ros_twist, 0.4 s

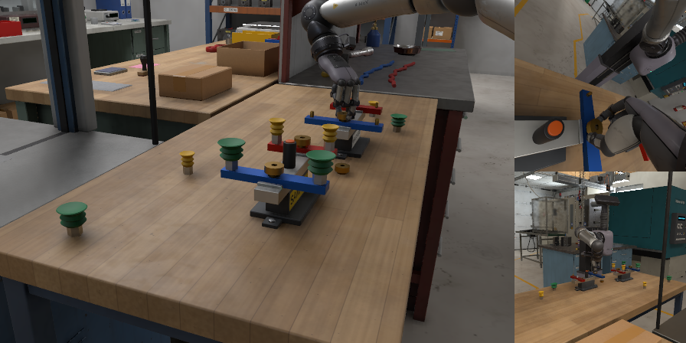R 370 -466 972, -1 0 -100, -64 77 0, 9, tips 11 27 103, 13 58 104, 6 38 53, -9 36 47. Base. Camera 288 457 1204, 25 -90 -37, -96 -28 2

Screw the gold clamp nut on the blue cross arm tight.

twist: {linear: {x: -0.003, y: -0.001, z: 0.000}, angular: {x: 0.01, y: 0.01, z: -1.08}}
gripper: {position: 0.000}
thumb: {thumb_x: 0.000, thumb_y: 0.000, thumb_z: 0.000}
index: {index_x: 0.000, index_y: 0.000, index_z: 0.000}
middle: {middle_x: 0.000, middle_y: 0.000, middle_z: 0.000}
ring: {ring_x: 0.000, ring_y: 0.000, ring_z: 0.000}
cmd_vel: {linear: {x: 0.000, y: 0.000}, angular: {z: 0.000}}
